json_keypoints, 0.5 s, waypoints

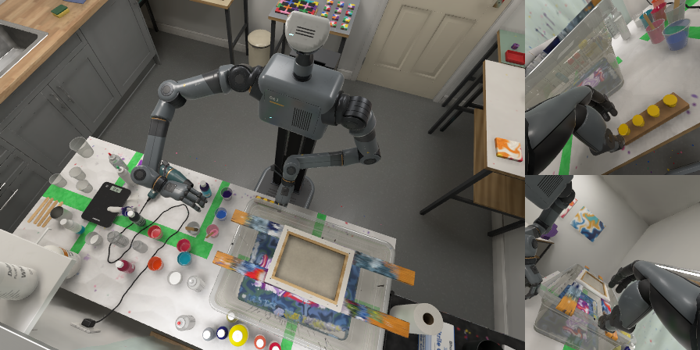R 539 -203 366, 0 63 -77, 1 77 63, 55, tips 17 11 124, 27 82 125, 6 83 125, -16 82 121. L 294 60 67, 0 1 -100, -99 -13 0, 38, tips 17 -20 124, 26 -74 125, 6 -74 125, -13 -40 67. Base. Camera 804 178 1365, -42 -18 -89, -41 91 1
{"right": {"points": [538.3, -278.9, 458.4, 538.5, -231.9, 341.9, 539.1, -174.1, 389.2], "thumb": [16.6, 11.1, 123.7], "index": [26.7, 82.0, 125.1], "middle": [5.6, 82.6, 124.9], "ring": [-15.7, 82.0, 121.1]}, "left": {"points": [294.2, 59.3, 187.0, 265.4, 56.4, 67.0, 322.8, 64.1, 67.0], "thumb": [16.8, -19.5, 123.7], "index": [26.0, -73.8, 124.9], "middle": [5.6, -74.0, 124.5], "ring": [-13.1, -40.2, 66.7]}, "base": [0.0, 0.0, 0.000]}

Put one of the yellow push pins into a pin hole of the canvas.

{"right": {"points": [538.4, -278.8, 458.4, 538.6, -231.8, 341.8, 539.2, -174.0, 389.1], "thumb": [16.5, 10.6, 123.6], "index": [26.4, 81.9, 125.0], "middle": [5.6, 82.8, 124.8]}, "left": {"points": [292.8, 57.2, 155.6, 264.0, 54.3, 35.6, 321.4, 62.1, 35.7], "thumb": [16.8, -19.4, 123.6], "index": [26.5, -73.9, 124.8], "middle": [5.6, -74.4, 124.7], "ring": [-12.9, -39.7, 67.0]}}
